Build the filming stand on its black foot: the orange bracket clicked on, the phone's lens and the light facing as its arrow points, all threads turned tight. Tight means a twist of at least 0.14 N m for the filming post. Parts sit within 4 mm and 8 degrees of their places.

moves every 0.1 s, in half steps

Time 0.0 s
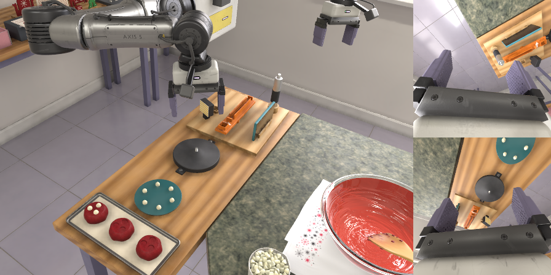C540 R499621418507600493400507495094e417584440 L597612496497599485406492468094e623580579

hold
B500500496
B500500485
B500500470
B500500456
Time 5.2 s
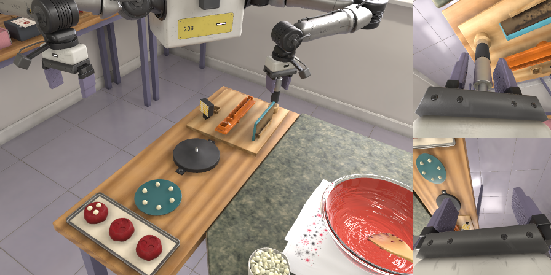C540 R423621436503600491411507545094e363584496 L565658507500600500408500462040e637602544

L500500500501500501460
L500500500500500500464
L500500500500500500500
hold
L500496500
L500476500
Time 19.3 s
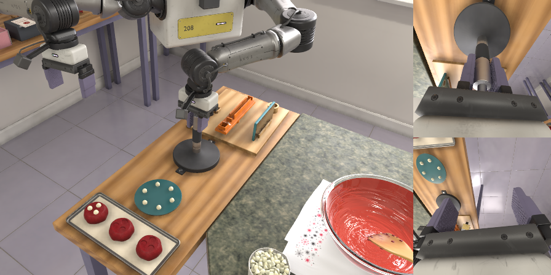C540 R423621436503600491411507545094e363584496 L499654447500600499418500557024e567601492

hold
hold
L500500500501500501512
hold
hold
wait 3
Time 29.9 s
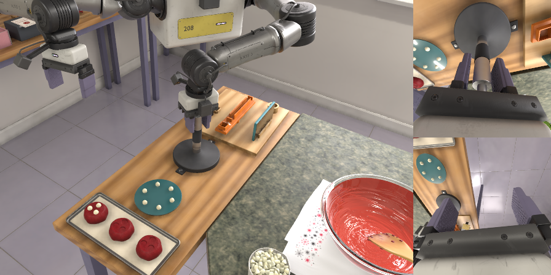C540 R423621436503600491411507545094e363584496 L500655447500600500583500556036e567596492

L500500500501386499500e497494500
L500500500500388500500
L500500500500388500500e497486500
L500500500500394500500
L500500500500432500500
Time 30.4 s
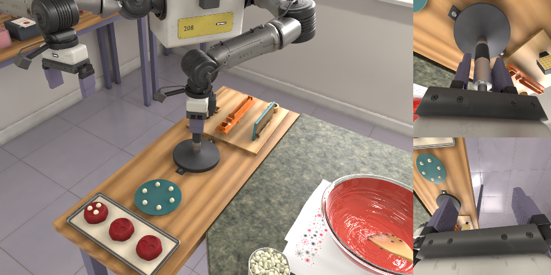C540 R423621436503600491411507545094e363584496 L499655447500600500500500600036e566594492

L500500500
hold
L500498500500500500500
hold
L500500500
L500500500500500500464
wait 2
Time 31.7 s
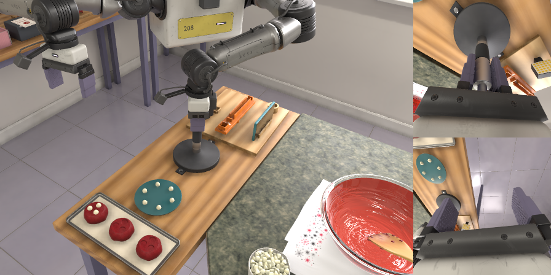C540 R423621436503600491411507545094e363584496 L500655447500600500498500600024e566594492

L500502500500584500500
L500502500500604500500e500506500
L500502500500608500500
L500502500500608500500
L500502500499606501500e501510499
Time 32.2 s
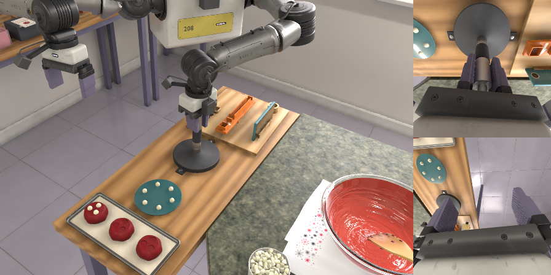C540 R423621436503600491411507545094e363585496 L500655447500600500576500565024e566596492

L500502500499606501500
L500502500499608501500
L500502500499608501500e503506500
L500502500499608501500
L500502500499608501500e504502501
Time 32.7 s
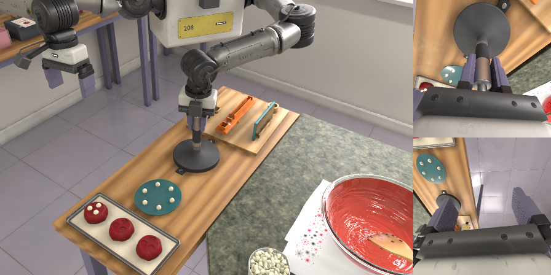C540 R423621436503600491411507545094e363584496 L500655447501600500597499474024e567598492

L500502500500608503500
L500502500500608503500
L500502500500608503500e503504500
L500502500500608503500
L500502500500608503500
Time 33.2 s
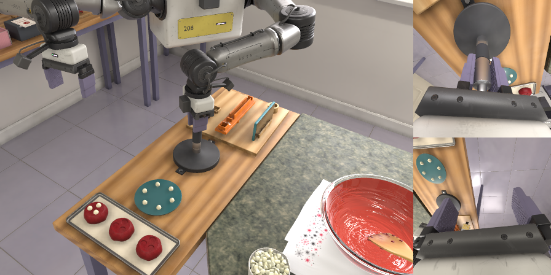C540 R423621436503600491411507545094e363584496 L500655447501600500532500405024e567599492

L500502500500608503500
L500502500500608503500e503504500
L500502500501608501500
L500502500501608501500
L500502500501608501500e503506500
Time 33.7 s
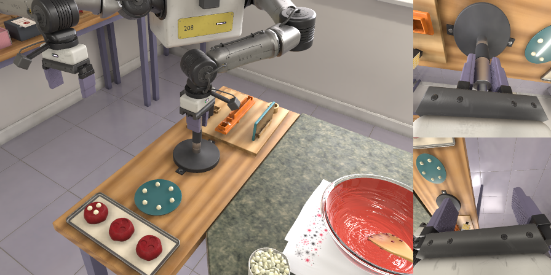C540 R423621436503600491411507545094e363584496 L499655447501600499438500421024e567600492

L500502500501608501500
L500502500501608501500
L500502500501608501500e501502499
L500502500501608501500
L500502500501606501500
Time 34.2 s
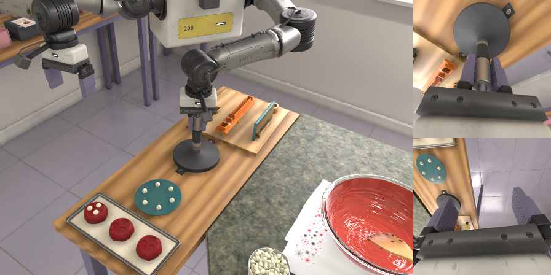C540 R423621436503600491411507545094e363584496 L499655447500600500400500506025e567601492

L500502500500594500500
L500502500499576501500e503498500
L500500500499546501500
hold
L501500501
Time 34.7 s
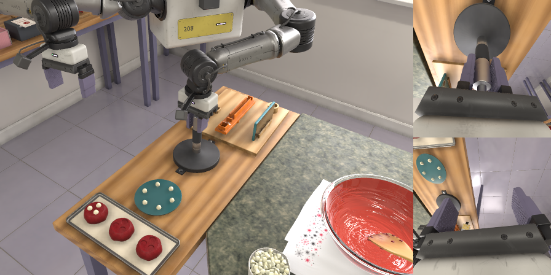C540 R423621436503600491411507545094e363585496 L499655447500600499417500555025e567601492

hold
L501500501501504501523
hold
hold
hold
hold
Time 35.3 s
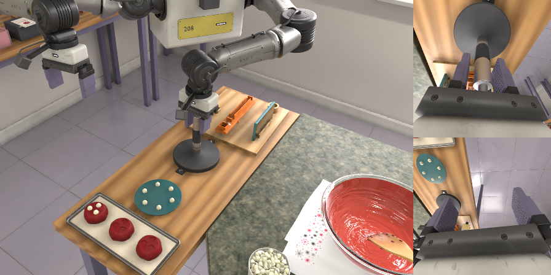C540 R423621436503600491411507545094e363585496 L500655447500600500418500557044e567601492

hold
L500500500500494500500
L500500500500460500500
L500500500501422499500
L500500500501402499500e497496500
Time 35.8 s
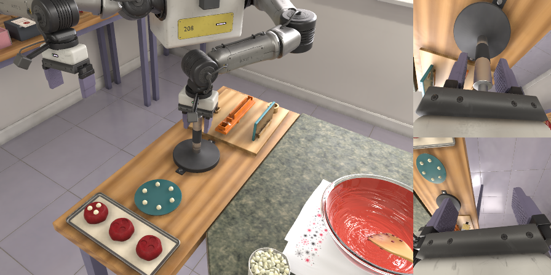C540 R423621436503600491411507545094e363585496 L500655447500600500403500523047e567601492

L500500500500398500500
L500500500500398500500
L500502500500400500500e500498497
L500500500500400500500
L500500500500398500500
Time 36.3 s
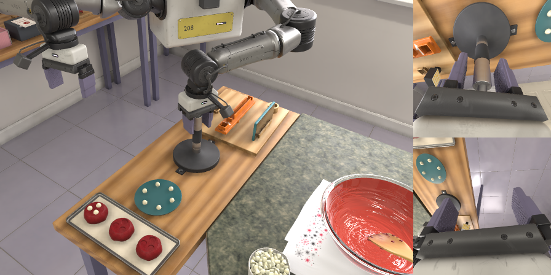C540 R423621436503600491411507545094e363584496 L500655447500600500423500436047e567600492

L500500500501398499500e496494501
L500500500501398499500
L500498500500398500500
L500500500500398500500e500496500
L500500500500400500500
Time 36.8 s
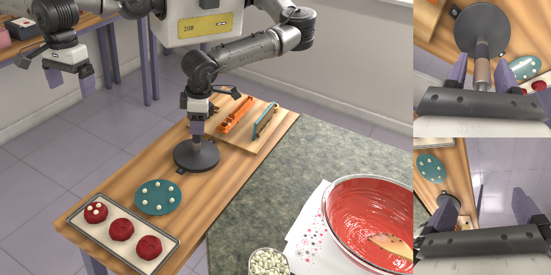C540 R423621436503600491411507545094e363584496 L500655447500600500506500400047e567600492

L499494499500406500500
L500470500500440500500
L500442500500476500500e501466501
L501428499e499454501
L503426503e500452503
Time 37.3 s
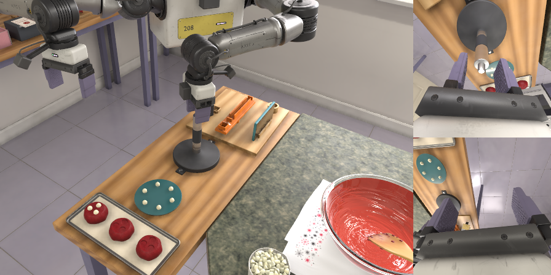C540 R423621436503600491411507545094e363584496 L500643447500600500541500409047e567593492

L511418517501492501500
L525410534501480501500
L539422551501474499500
L550444565501472499500
L556488574500472500500
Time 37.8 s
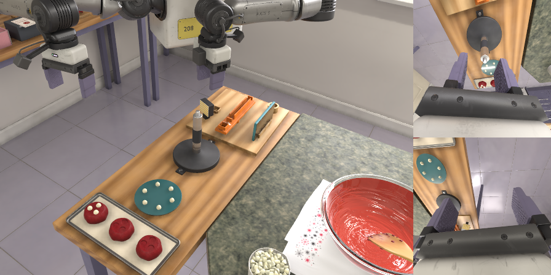C540 R423621436503600491411507545094e363585496 L508624459500600500558500419047e578581497

L557528575500472500500e582500529
L553558574501474499500e575514527
L552568570503474500500e568524526
L549576567503474500500
L548578563500474500500
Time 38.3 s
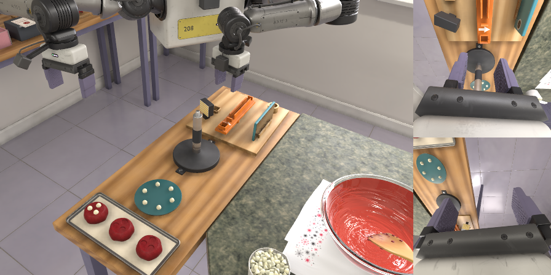C540 R423621436503600491411507545094e363585496 L522640477500600500576500435047e598585504

L546580564500476500500
L543578561501476501500
L534572546503482500500
L521562527501488499500
L510538513
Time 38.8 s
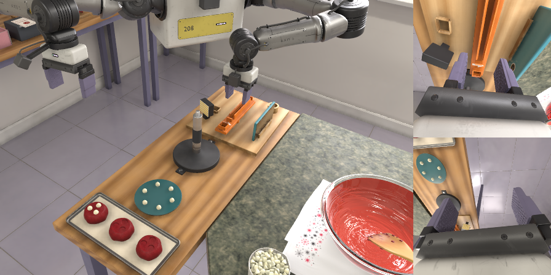C540 R423621436503600491411507545094e363585496 L531659489500600500586500448047e608596509

hold
hold
hold
hold
L499530499
L499560499e493530493
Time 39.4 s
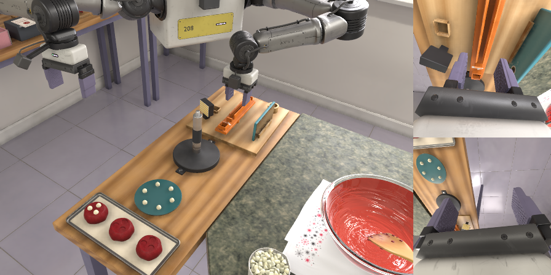C540 R423621436503600491411507545094e363585496 L531661489500600500586500448047e608599509

L497568500
L500556500
L501534501
hold
hold
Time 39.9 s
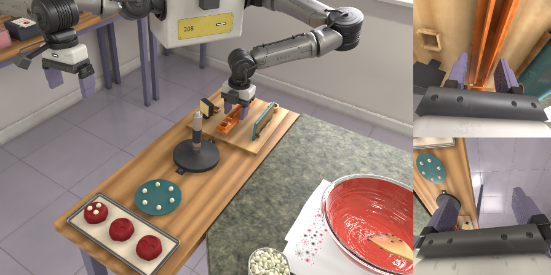C540 R423621436503600491411507545094e363585496 L531673489500600500586500448047e607605509

hold
L499498499500500500460
L500500500500500500460
L501500499500500500460
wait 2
L500500500500500500460
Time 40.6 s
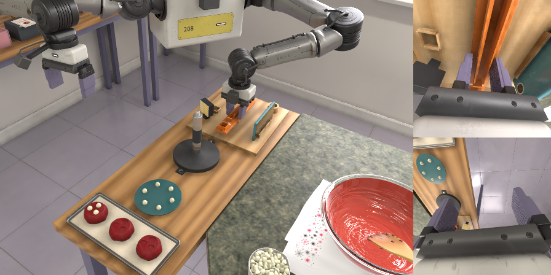C540 R423621436503600491411507545094e363585496 L531673489500600500586500448028e607605509

hold
hold
hold
hold
L500486500500502500500
L500462500500506500500
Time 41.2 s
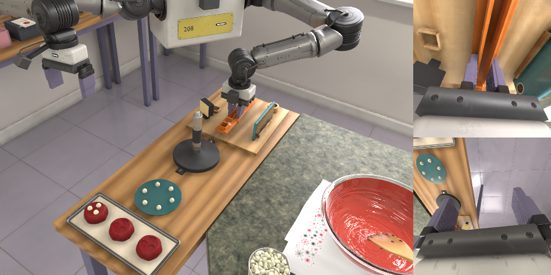C540 R423621436503600491411507545094e363585496 L531672489500600500585500448018e607605509

L500446500500516500500
L500442500500528500500
L500442500500536500500
L500442500500540500500
L500444500500540500500
